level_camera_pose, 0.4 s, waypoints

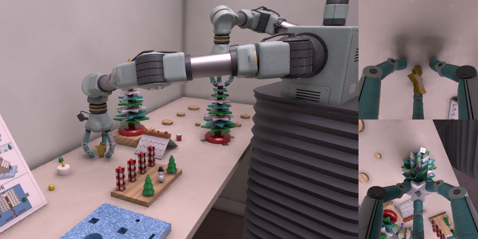R 164 216 1167, 3 100 4, 7 3 -100, 27, tips 0 -21 146, 19 11 146, -18 10 146. L -273 437 982, 0 100 0, 2 0 100, 46, tips 0 31 146, 27 -15 146, -27 -16 146. Base. Camera 455, 0 30 95, 100 -1 0
R541554542503600504507503400027t500500500i500500500m500500500 L432609495500600500502500600046t500500500i500500500m500500500 B500500500

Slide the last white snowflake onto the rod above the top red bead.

R541554542503600504507503400012t500508497i491494496m510492495 L432609495500600500502500600035t500493500i495503500m505503500
